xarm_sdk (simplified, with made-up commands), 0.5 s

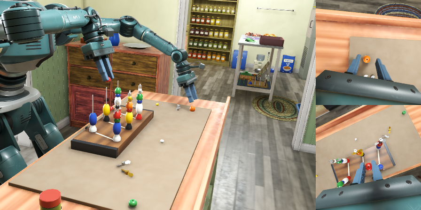R 424 -61 241, 42 -8 -90, -18 -98 0, 20. L 657 367 73, 41 -7 -91, -18 -98 0, 44. Base. Camera 877 -997 508, -26 91 -33, 95 29 6
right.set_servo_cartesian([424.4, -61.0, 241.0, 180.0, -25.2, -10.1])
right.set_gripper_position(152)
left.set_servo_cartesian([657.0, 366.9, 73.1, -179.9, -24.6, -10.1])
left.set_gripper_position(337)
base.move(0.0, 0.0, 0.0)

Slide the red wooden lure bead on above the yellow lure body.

right.set_servo_cartesian([389.8, 2.0, 213.5, 179.8, -25.1, -9.8])
right.set_gripper_position(4)
left.set_servo_cartesian([660.1, 368.0, 61.2, -179.8, -25.0, -9.7])
